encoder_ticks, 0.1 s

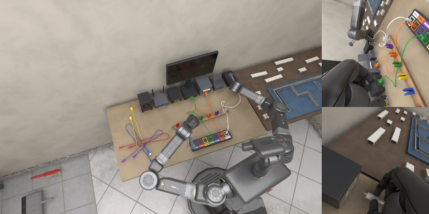R joints 67 46 -66 73 34 -95 126, 588 -455 19, 27 0 -96, -16 -99 -4, 0, tips 19 35 106, 19 56 108, 6 45 63, -10 43 57, -21 42 52. L joints 93 51 -74 122 83 -57 -26, 458 86 222, 52 -2 -85, -1 100 -2, 12, tips 15 -28 124, 16 -66 125, 7 -44 74, -10 -40 66, -21 -39 59. Torso joints 249. Base. Camera 36 474 1461, 44 -20 -88, -48 -88 -4
2815,2575,1300,2876,2439,964,3484,0,19,35,106,19,56,108,6,45,63,-10,43,57,-21,42,52,3101,2631,1208,3434,2989,1404,1750,12,15,-28,124,16,-66,125,7,-44,74,-10,-40,66,-21,-39,59,249,0,0,2048

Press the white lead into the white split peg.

2829,2557,1291,2834,2435,989,3471,1,20,42,102,21,48,103,6,45,63,-10,43,56,-21,42,51,3101,2631,1208,3435,2989,1404,1751,11,15,-28,124,15,-66,125,7,-44,74,-10,-40,66,-21,-39,60,249,0,0,2048
